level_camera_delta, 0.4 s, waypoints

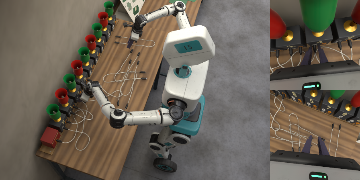R 13 1626 1292, -27 96 3, 12 0 99, 27. L -306 1745 925, -44 89 15, 32 0 95, 26. Base. Camera 1804, 3 87 50, 100 -3 0

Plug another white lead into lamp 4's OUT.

R500500500 L522483500500510500500 B500500500
